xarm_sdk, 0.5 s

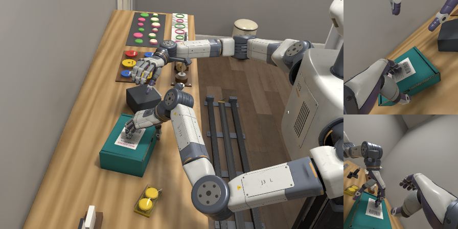R 583 -254 213, 32 72 -61, 25 56 79, 70, tips 15 4 124, 21 89 125, 4 89 125, -13 89 122, -28 91 109. L 569 -129 97, 2 -9 -100, -98 20 -4, 79, tips 15 0 124, 21 -94 125, 4 -94 125, -13 -94 122, -28 -95 107. Camera 510 754 893, -3 -78 -62, -100 -2 7
right.set_servo_cartesian([582.9, -254.0, 212.7, 127.9, -0.1, 156.0])
right.set_gripper_position(619)
right.move_thumb(15.0, 4.3, 124.5)
right.move_index(20.8, 89.3, 125.3)
right.move_middle(4.3, 89.0, 125.2)
right.move_ring(-12.9, 89.4, 121.6)
right.move_little(-27.9, 91.4, 108.5)
left.set_servo_cartesian([569.1, -129.3, 97.4, -177.8, -5.0, -101.6])
left.set_gripper_position(699)
left.move_thumb(15.1, 0.1, 124.3)
left.move_index(21.2, -93.8, 125.3)
left.move_middle(3.7, -93.8, 125.2)
left.move_ring(-12.6, -94.3, 121.7)
left.move_little(-27.8, -95.1, 107.0)

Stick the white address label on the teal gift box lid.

right.set_servo_cartesian([583.1, -254.2, 212.1, 127.8, -0.2, 156.0])
right.set_gripper_position(621)
right.move_thumb(15.2, 4.0, 124.4)
right.move_index(20.7, 89.5, 125.3)
right.move_middle(4.4, 88.2, 125.4)
right.move_ring(-12.8, 89.3, 121.2)
right.move_little(-28.0, 91.5, 108.5)
left.set_servo_cartesian([561.6, -163.4, 89.5, -177.9, -5.1, -101.6])
left.set_gripper_position(703)
left.move_thumb(15.2, 0.0, 124.4)
left.move_index(21.1, -94.0, 125.3)
left.move_middle(3.6, -93.9, 125.3)
left.move_ring(-12.6, -94.5, 121.7)
left.move_little(-27.2, -95.2, 106.8)
